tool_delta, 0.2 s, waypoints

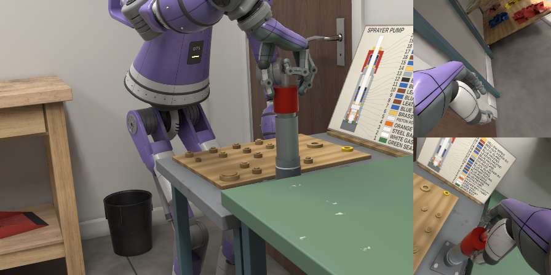R 140 148 1022, 0 100 0, 96 0 28, 45, tips 15 17 124, 24 77 125, 7 76 125, -10 41 66. L 271 687 1701, 0 100 0, -61 0 79, 34, tips 15 -22 124, 21 -72 125, 4 -71 126, -12 -72 122. Base. Camera 1121, -2 22 97, 100 7 0

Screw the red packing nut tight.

R500499500500500512484t500504500i500497500m500497500r500500500 L500500500500500500501t500500500i500501500m500500500r500500500 B500500500
